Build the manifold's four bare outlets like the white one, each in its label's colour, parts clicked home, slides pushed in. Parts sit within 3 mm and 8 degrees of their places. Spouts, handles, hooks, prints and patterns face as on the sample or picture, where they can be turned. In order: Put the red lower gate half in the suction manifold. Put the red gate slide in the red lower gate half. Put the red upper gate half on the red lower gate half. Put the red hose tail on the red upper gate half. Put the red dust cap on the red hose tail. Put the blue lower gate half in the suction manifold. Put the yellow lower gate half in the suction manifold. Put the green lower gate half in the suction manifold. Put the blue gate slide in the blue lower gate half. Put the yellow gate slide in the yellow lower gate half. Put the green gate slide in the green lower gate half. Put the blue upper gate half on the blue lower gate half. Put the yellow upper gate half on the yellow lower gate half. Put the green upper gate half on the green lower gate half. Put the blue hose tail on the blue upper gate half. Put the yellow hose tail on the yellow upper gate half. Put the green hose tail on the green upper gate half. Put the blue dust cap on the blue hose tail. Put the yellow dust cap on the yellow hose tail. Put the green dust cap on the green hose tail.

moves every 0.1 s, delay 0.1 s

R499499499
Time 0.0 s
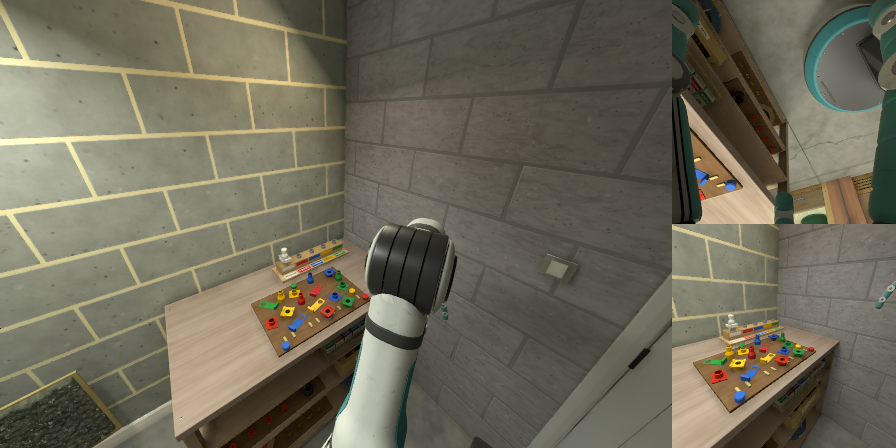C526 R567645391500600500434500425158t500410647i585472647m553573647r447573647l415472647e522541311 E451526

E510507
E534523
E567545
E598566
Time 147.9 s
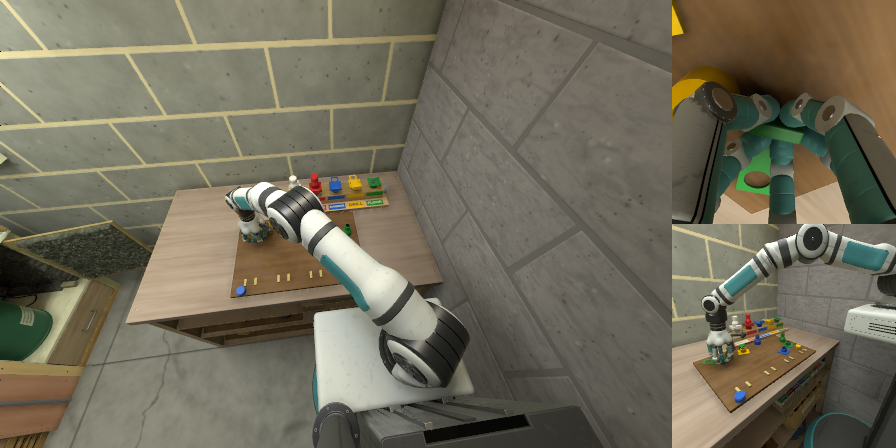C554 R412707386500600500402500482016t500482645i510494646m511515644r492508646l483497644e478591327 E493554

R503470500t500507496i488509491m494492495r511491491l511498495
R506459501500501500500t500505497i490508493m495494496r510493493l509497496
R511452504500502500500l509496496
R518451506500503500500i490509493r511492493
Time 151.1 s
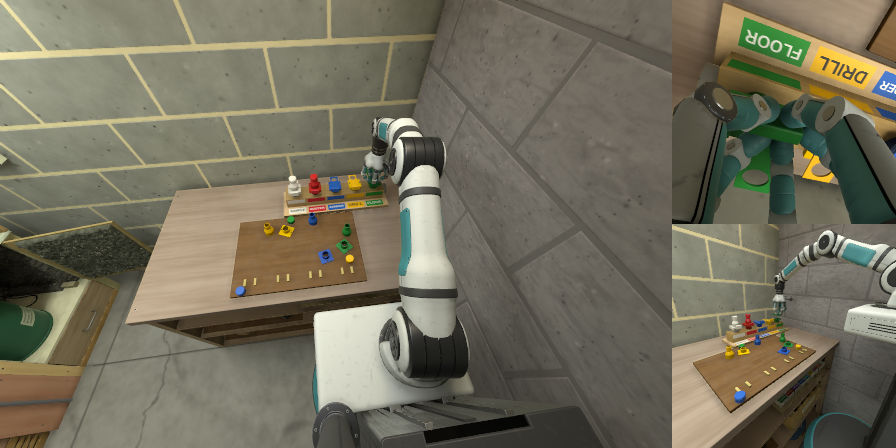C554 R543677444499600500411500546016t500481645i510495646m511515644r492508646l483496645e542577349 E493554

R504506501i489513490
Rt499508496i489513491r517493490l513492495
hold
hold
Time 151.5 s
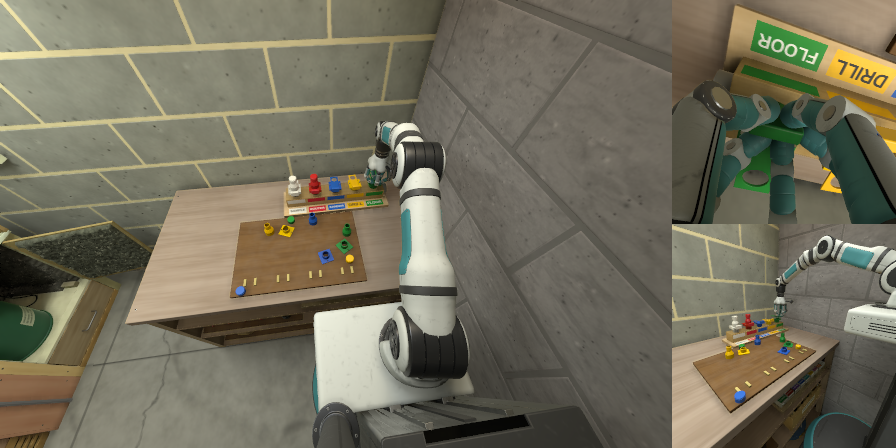C554 R545679445500600500411500546016t500481645i510495646m511515644r492508646l483496645e542578350 E493554

hold
hold
R500499499
hold
R500499498
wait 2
R499502499501501499500
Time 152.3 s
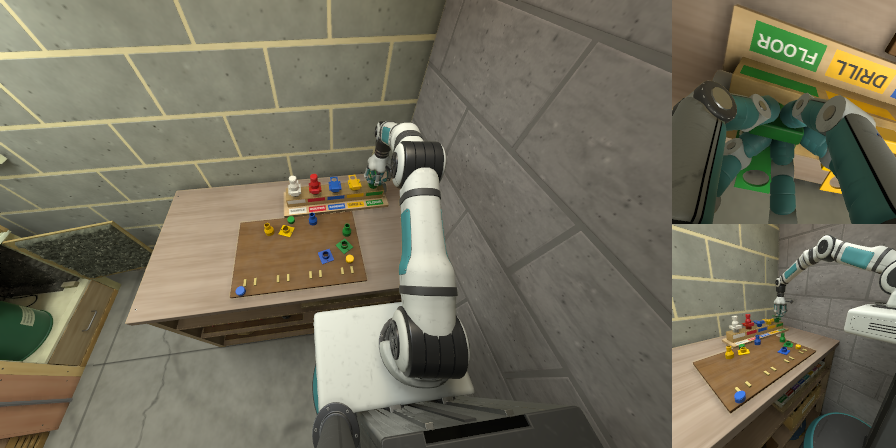C554 R545679445500600500411500546016t500481645i510495646m511515644r492508646l483496645e542578350 E493554

R499505499501502499500
R499507498
R500508498501500500500
R501507499
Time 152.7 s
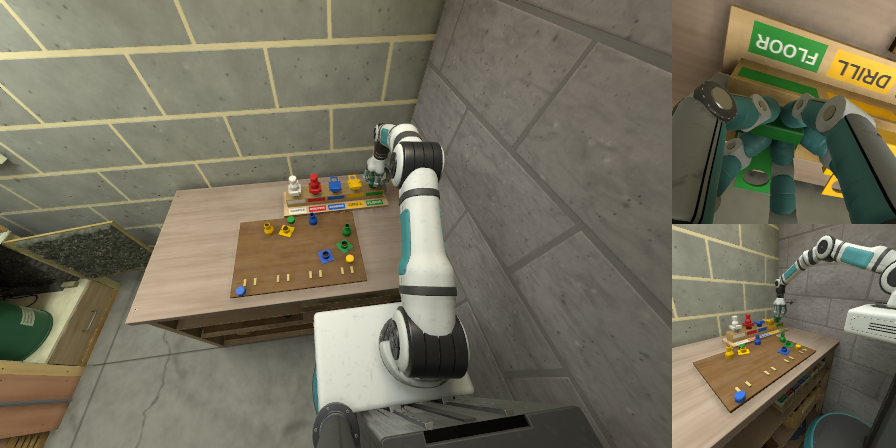C554 R544682445501600501412500548016t500481645i510495646m511515644r492508646l483496645e542579350 E493554

R501505499
Rt499509496i488514490m493489493
hold
hold
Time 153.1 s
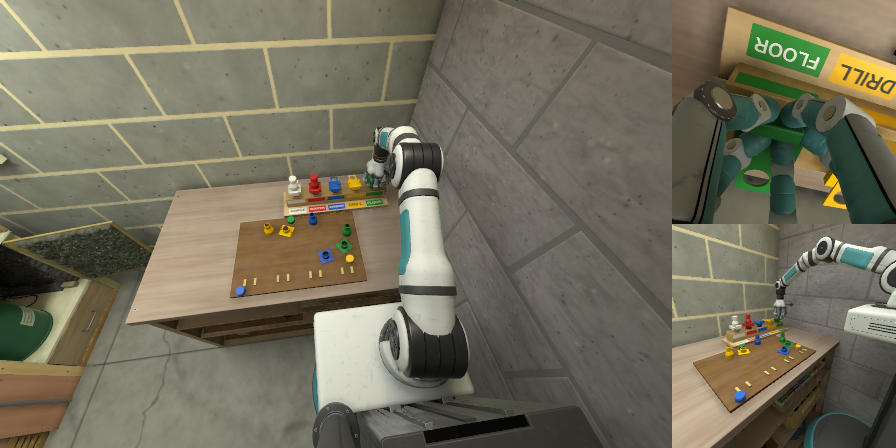C554 R544684444501600501412500547016t500481645i511495646m511515644r492508646l483496645e542579350 E493554

Rt499504498i494505496m496495497r507495496l506498498
Rt500500499i499500500m499500500r500499500l501500500
Rt500499500i501500500m500501500r500501500l500499500
Rl500499500
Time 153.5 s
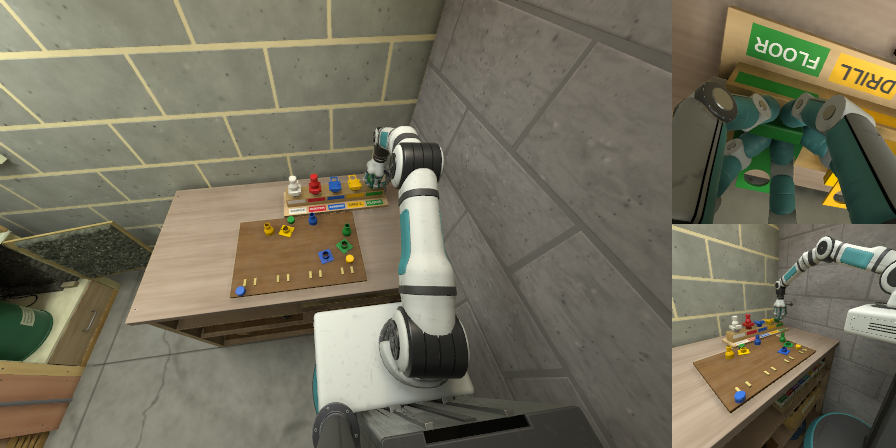C554 R544684444501600501412500547018t500480645i511494646m512515645r491509646l482497646e542579350 E493554

Rt500499499i501501499m501501499r501501499l500499499
Rt500499499i502501499r500501499l499498499
Rt500495500i506499500m503504501r498505500l495497500
Rt500492501i512498500m504506502r494511500l492495501
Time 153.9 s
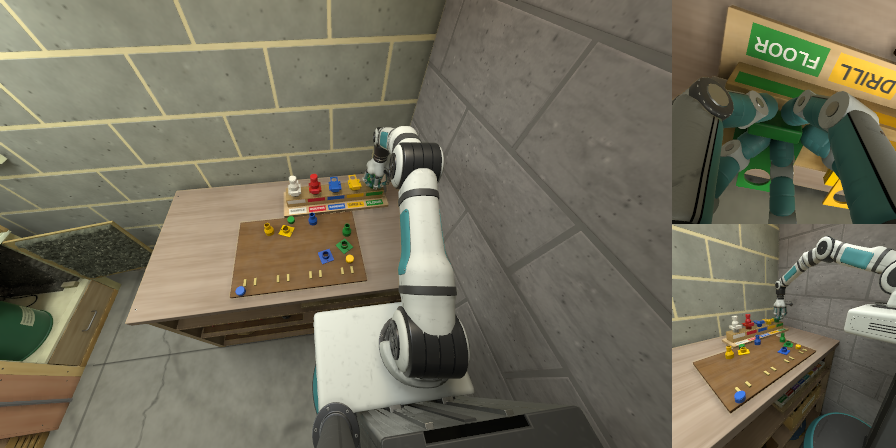C554 R544684444501600501412500547022t500478645i514494645m513517644r490511646l480496645e542579350 E493554

Rt500492502i513497501r493511501l492495502
Rt500496501i509498501r495508501l496497501
Rt500500501l500499501
Rt500502500m500500501
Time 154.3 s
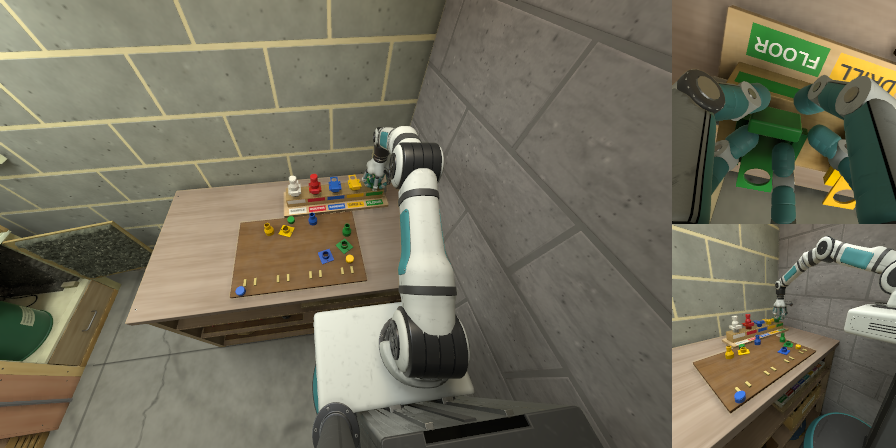C554 R544684444501600501412500547039t500471647i525491646m516522646r484521647l473491647e542579350 E493554

hold
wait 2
R501491499
R499483498500501500500
R493477488500507500500
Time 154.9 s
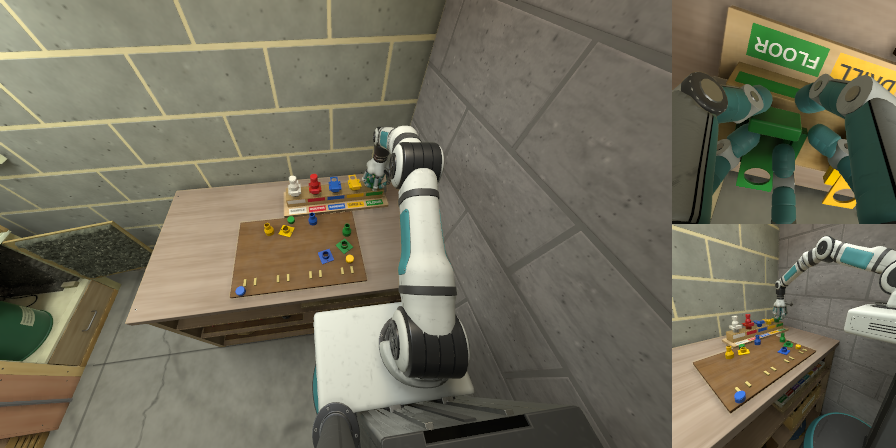C554 R544682444501600501412500548038t500473647i525491646m516522647r484521647l474491647e542577349 E493554

R485476476500514500500
R476483466500520500500
R471494458500523500500
R470501455500525500500
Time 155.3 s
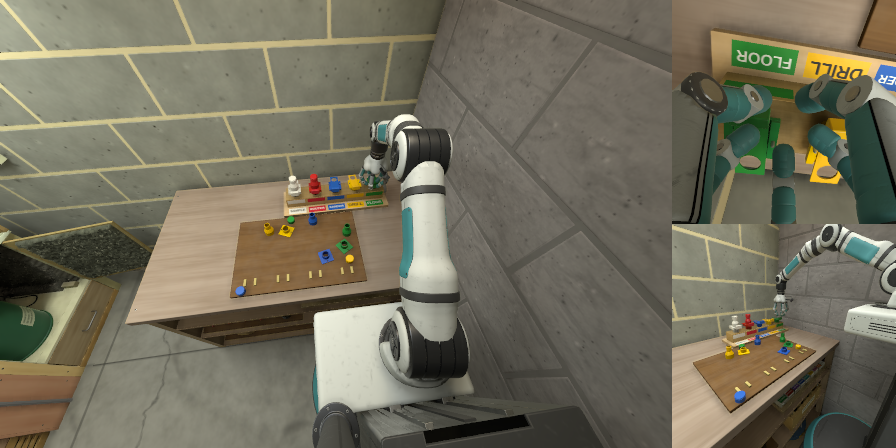C554 R536674433501600502426500567038t500473647i525491646m516522647r484521647l474491647e537562341 E493554

R470504456500525501500
R470506456499525501500
R470507456499525501500
R470508456500525501500
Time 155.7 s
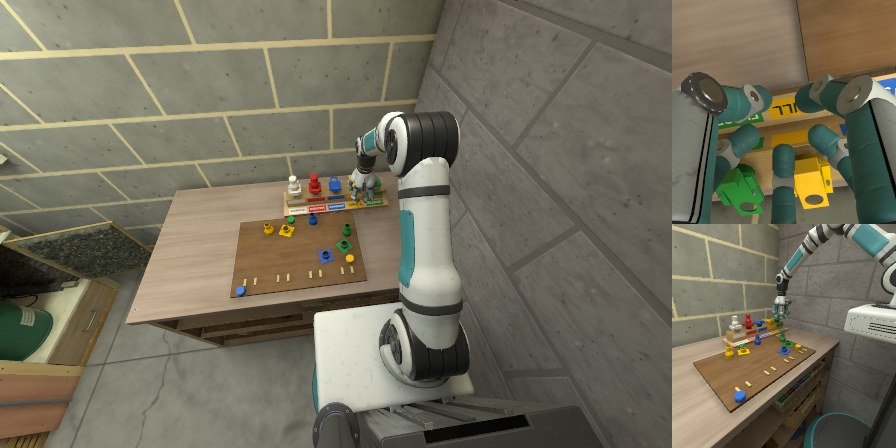C554 R522677414501600501457499590038t500473647i525491646m516522647r484521647l474491647e531551331 E493554

R471509456500525501500
R471510457499525500500
R471511457499525500500
R471512457500525501500
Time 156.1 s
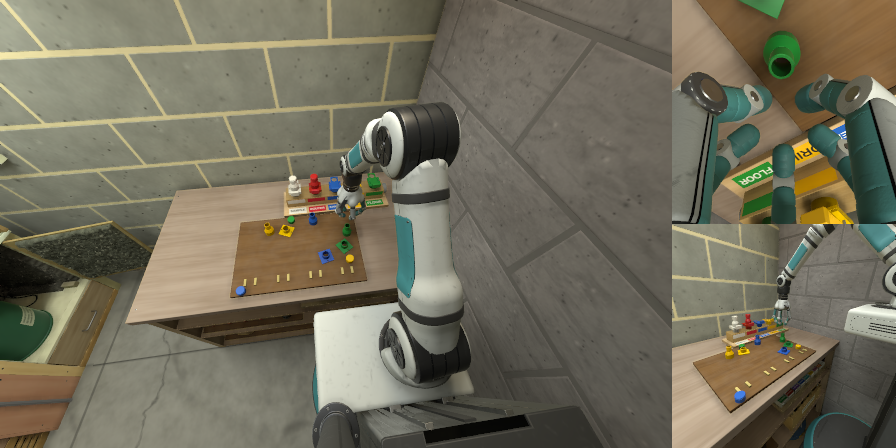C554 R509681395502600501493499600038t500473647i525491646m516522647r484521647l474491647e525546324 E493554

R471513457500525501500
R472514457499525501500
R473515459499524501500
R476516463500521501500
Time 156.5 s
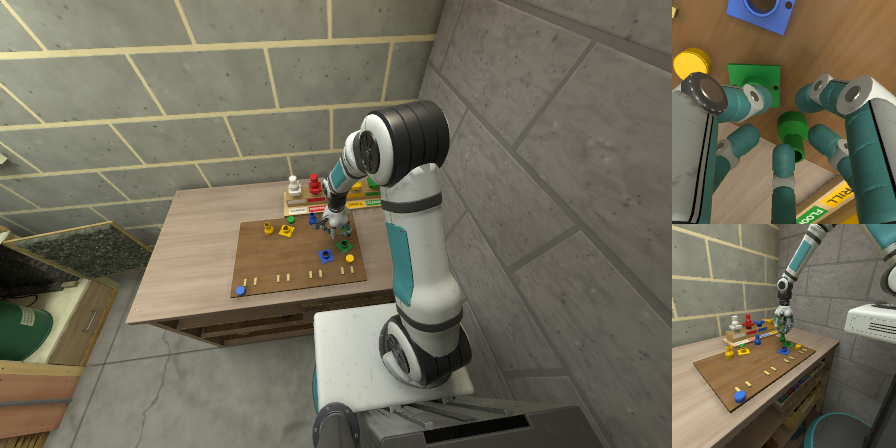C554 R496688376501600500531499595038t500473647i525491646m516522647r484521647l474491647e518544319 E493554

R480515469500518501500
R487513479500512501500
R493510489500507501500
R498505495
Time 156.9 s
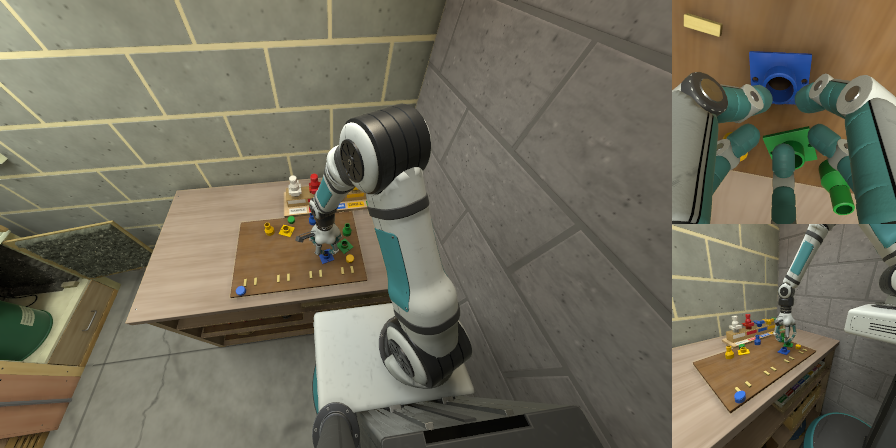C554 R488694365501600500552499585038t500473647i525491646m516522647r484521647l474491647e513545318 E493554

hold
hold
hold
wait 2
R502499500
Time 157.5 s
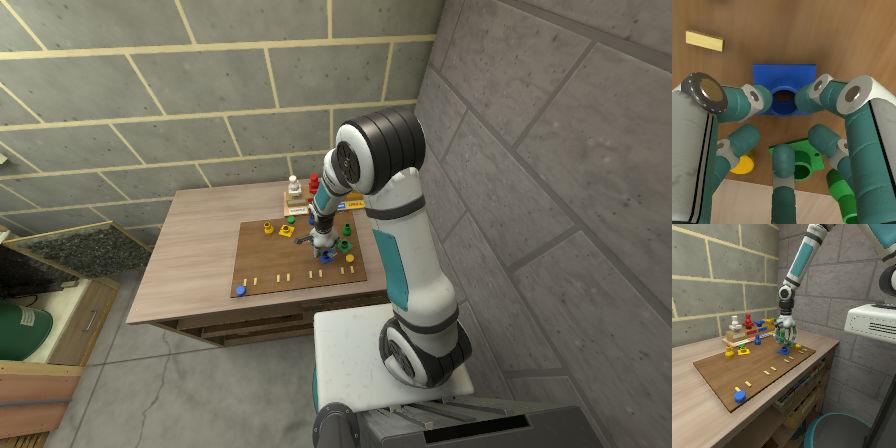C554 R487695364500600500553500585038t500473647i525491646m516522647r484521647l474491647e513545318 E493554

hold
hold
hold
R501512499t500499500i502500500m501501500r499502500l499500500
R502524499
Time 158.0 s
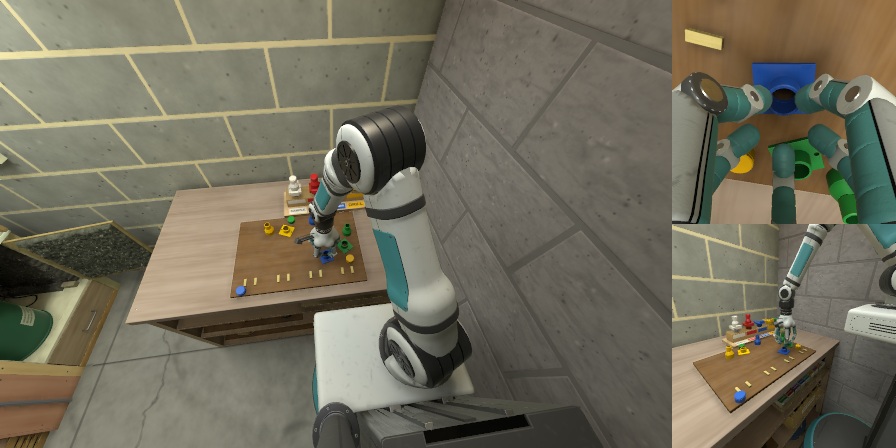C554 R487696365500600500553500585038t500473647i525491646m516522647r484521647l474491647e512547320 E493554

R501524499
R501517499l499500500
R501508499
R501502499
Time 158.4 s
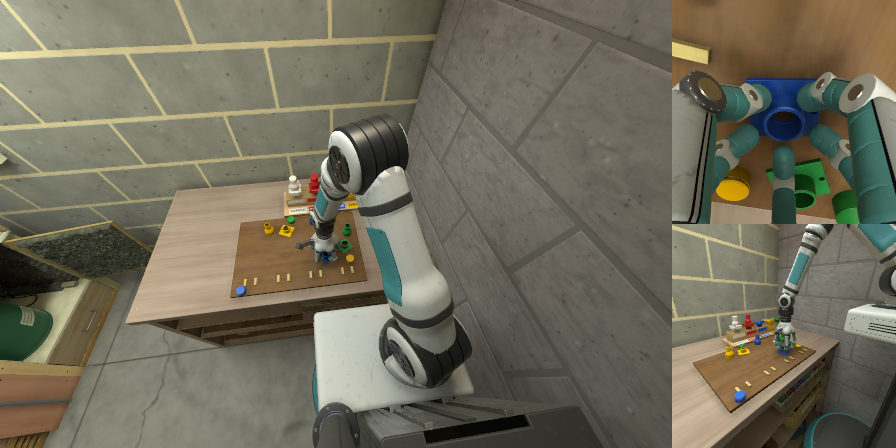C554 R488706364500600500553500585041t500472647i527491646m517523647r483523647l473491647e510552324 E493554

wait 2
Rt500502500i499500500m499498500r501498500l502501500
Rt500505500i495501500m497496500r503496500l506502500
Rr503496500
Rt500505500i495501500m496496500r503496500l506502500
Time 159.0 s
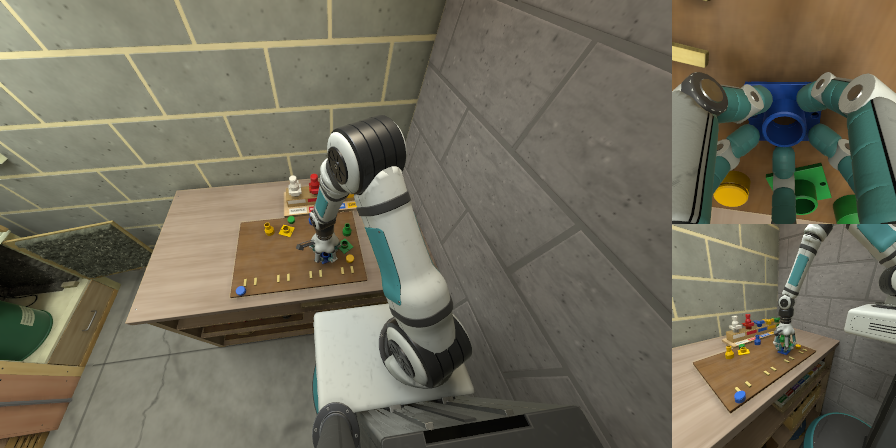C554 R487706364500600500553500585035t500475647i525492647m515520647r485521647l476492647e510552325 E493554

Rt500505500i495502500m496496500r503496500l506502500
Rt500505500i495502500m497495500r503496500l506502500
Rt500501500i499501500m499498499r501498499l503501499
Rt500510494i486505491m490486490r510487491l516505490
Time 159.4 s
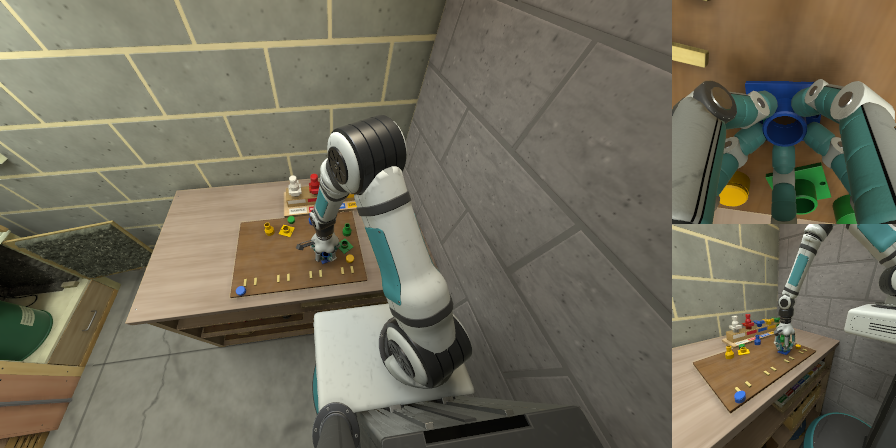C554 R487706364500600500553500585029t500479647i522493648m513518648r487518648l480494648e510552325 E493554

Rt500520487i473509481m482475479r517476480l529509479
Rt500526482i465511473m477469472r522470473l536512471
R501498499r521472474
R501491499m477471473r521472475l534511473
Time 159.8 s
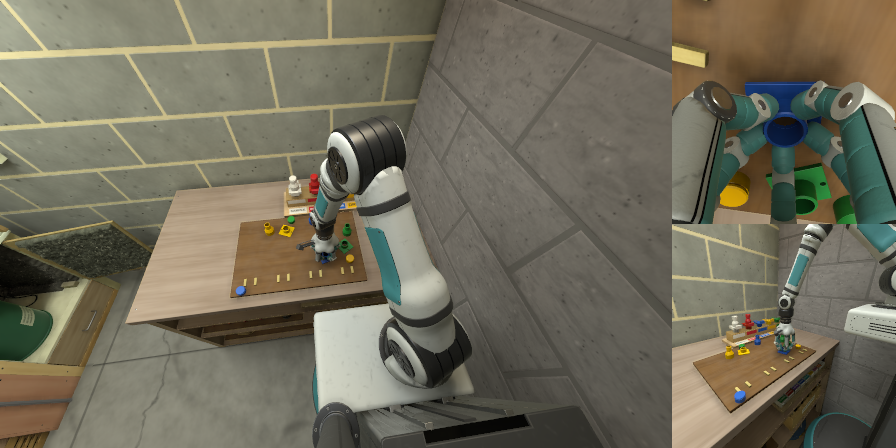C554 R487706364500600500553500585025t500480646i520494646m513517646r488516646l482494646e510552325 E493554

R502483501500499500500t500524484
R503474511500494500500
R504467523500489500500
R505467534500484500500
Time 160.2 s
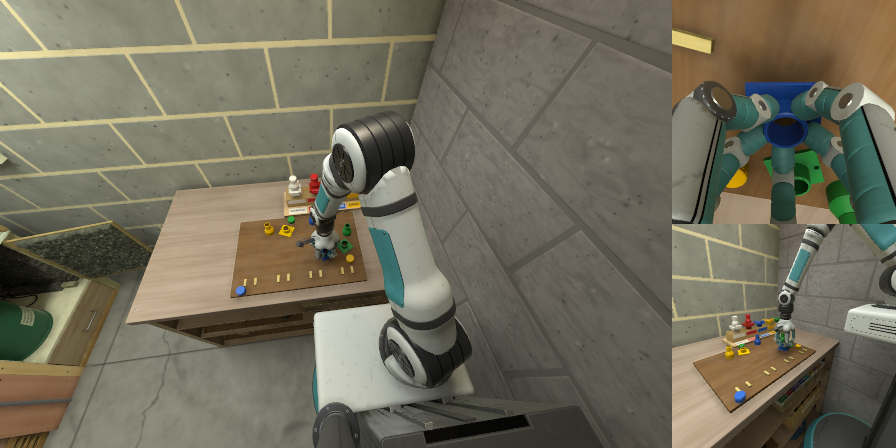C554 R488697368500600500548500588025t500481645i520494646m513517646r487516646l482494646e514547321 E493554

R505470542500481500500
R506474547500479500500i466509474r522473475
R507476547500478500500
R507478548500478500500
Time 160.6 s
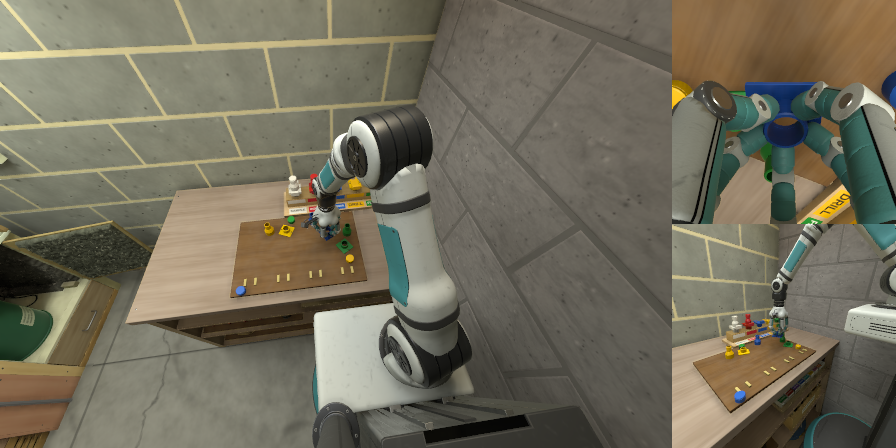C554 R490685387500600500520500598025t500481645i520494646m513517646r488516646l482494646e518548324 E493554

R506480549500478499500
R506482549500478499500
R507484550501478500500
R507485551501477501500
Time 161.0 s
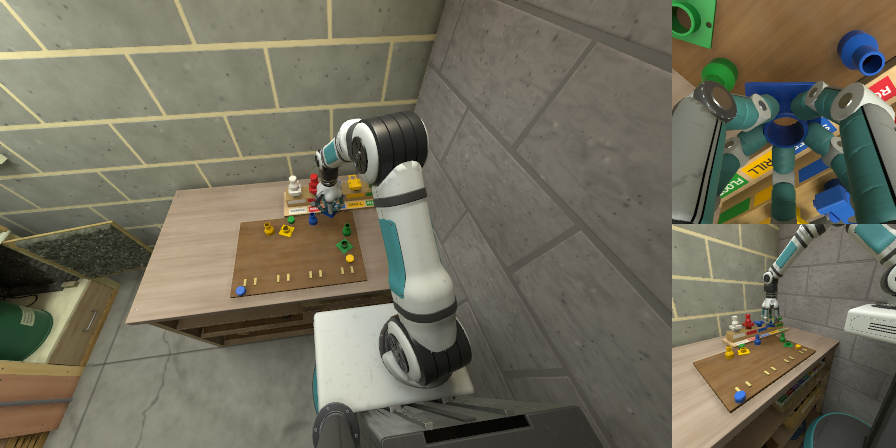C554 R493676409501600499486501599025t500481645i520494646m513517646r488516646l482494646e519555332 E493554

R507487551500477500500
R507490551501477500500
R507493551501478500500
R506497546501480500500i466508475m476471472r523474476
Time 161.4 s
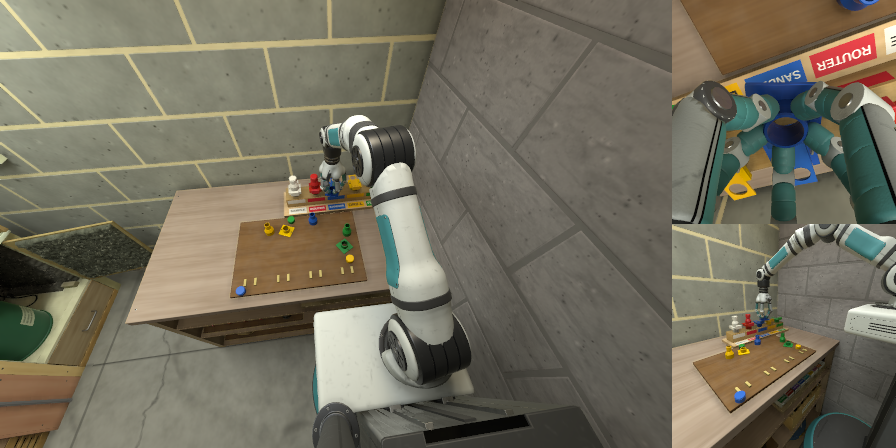C554 R495672432500600499452501588025t500481645i520494646m513517646r488516646l482494646e520571344 E493554

R505503538501482501500
R504508525501488501500
R502510511501494500500
R501505503
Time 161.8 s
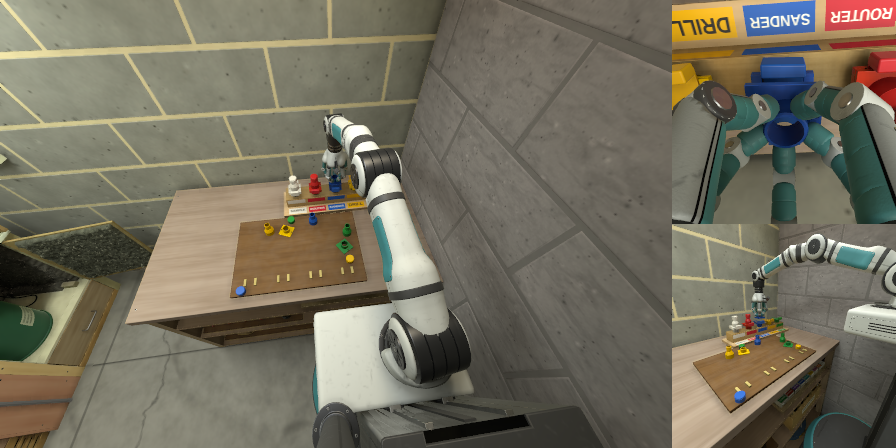C554 R497674446500600499434501575025t500481645i520494646m513517646r488516646l482494646e520586350 E493554

hold
hold
R501499499
hold
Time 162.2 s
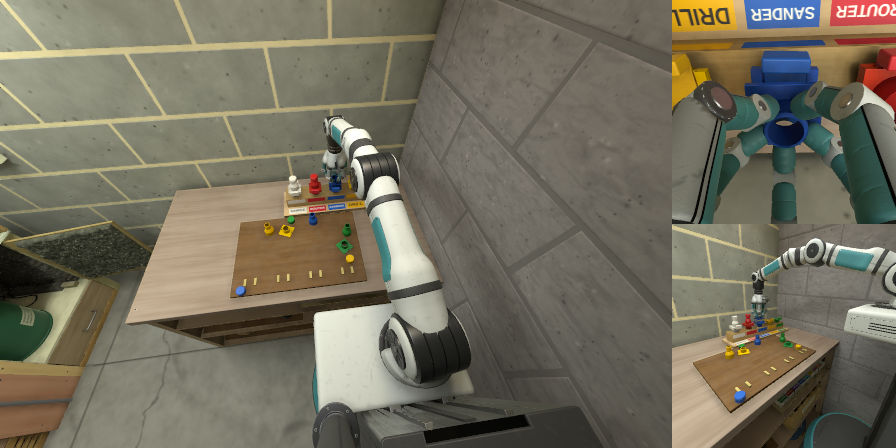C554 R497675447500600500433500574025t500481645i520494646m513517646r488516646l482494646e520587351 E493554

R501501499500501501500
R502503499501502501500
R502507499
R502510499
R501511499
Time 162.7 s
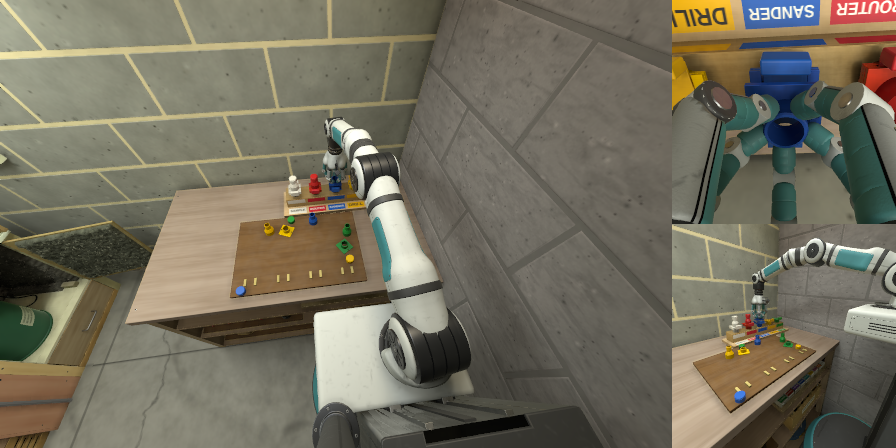C554 R497678447499600501435499576025t500481645i520494646m513517646r488516646l482494646e521588351 E493554

R501508499
hold
R501500499500500501500
hold
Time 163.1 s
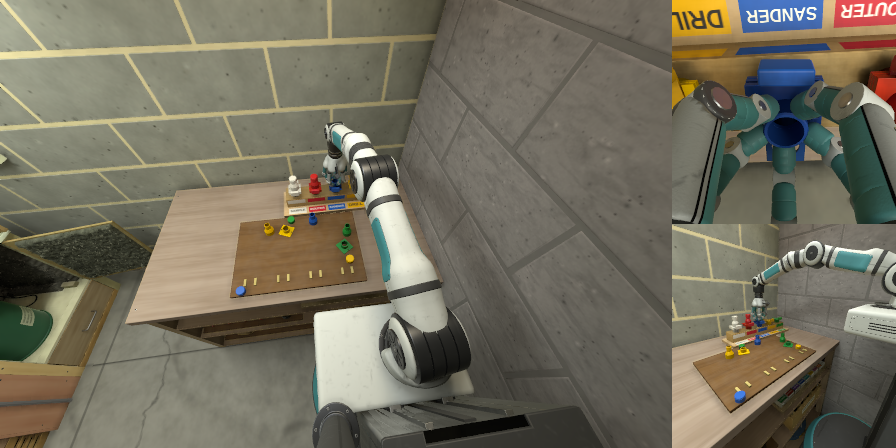C554 R497681447499600501435499576025t500481645i520494646m513517646r488516646l482494646e521589352 E493554

hold
R501504499
R501509499
R501513499
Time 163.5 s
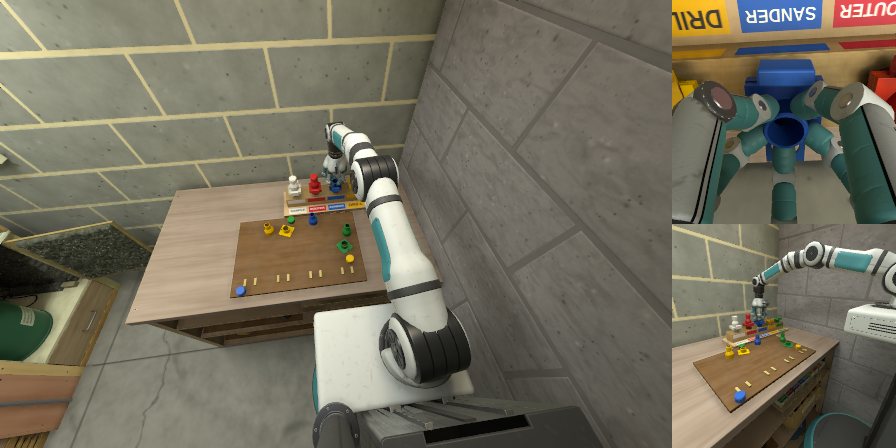C554 R497682448499600501435499576025t500481645i520494646m513517646r488516646l482494646e521590352 E493554

R501517499t501524485i465508475l533511475
R501519499t500524484i467511475m478471473r521472474l534511473
R501521499
R501522499
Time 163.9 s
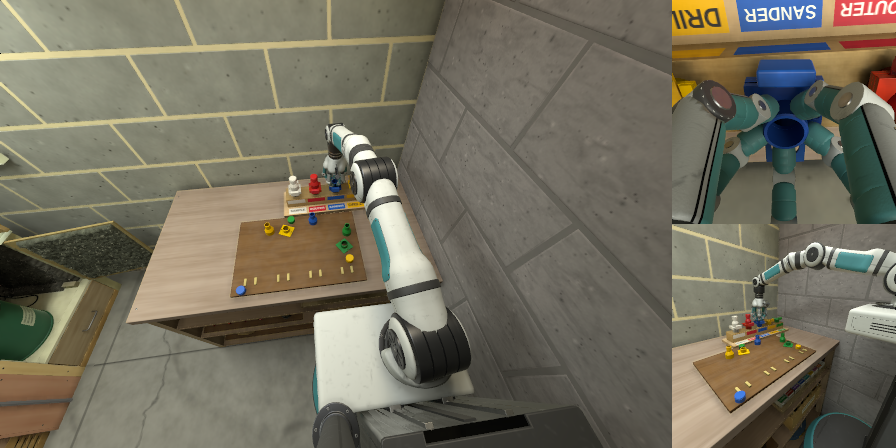C554 R497682449498600501435498576024t500480645i520494645m513516646r488516645l482494646e520591354 E493554

R501520499
R501514499
R501507499
R501502499
